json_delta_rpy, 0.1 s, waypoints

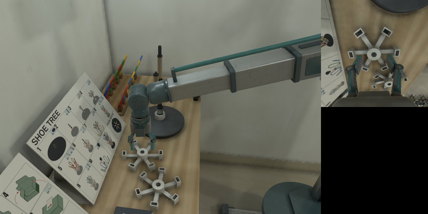R 822 156 61, -1 -1 -100, -99 -16 1, 64. Base. Camera 652 834 749, 12 -80 -59, -99 -14 -1

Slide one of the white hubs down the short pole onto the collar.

{"arm": {"position": {"x": 0.2, "y": 1.7, "z": -7.0}, "rotation": {"roll": 0.6, "pitch": -0.1, "yaw": 0.0}}, "base": {"forward": -0.8, "left": 0.0, "turn_left": 0.0}}
